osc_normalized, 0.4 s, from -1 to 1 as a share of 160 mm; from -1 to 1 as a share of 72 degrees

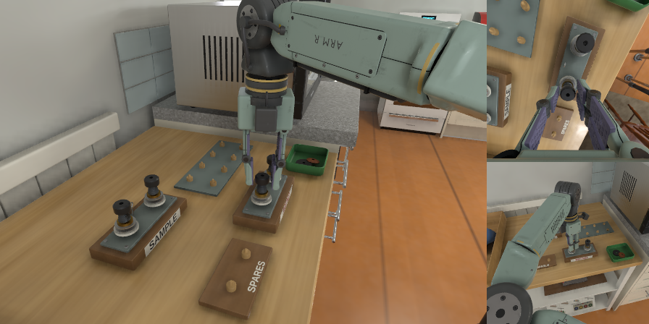R 706 80 89, 0 0 -100, -97 -22 0, 31. Camera 620 544 369, 22 -85 -48, -97 -26 1

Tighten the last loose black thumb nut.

[-0.003, 0.003, 0.001, 0.000, 0.000, 0.653, 0.47]
